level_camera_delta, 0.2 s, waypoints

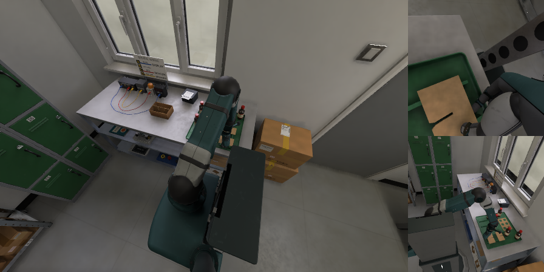R 140 836 540, -14 89 44, 3 45 -89, 11, tips 15 28 124, 15 65 125, 6 43 74. Base. Head -72 54. Camera 1606, 0 81 58, 100 0 0

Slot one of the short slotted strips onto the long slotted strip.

R502504505501500500501t500500500i500500500m500500500 B499500500 E501500
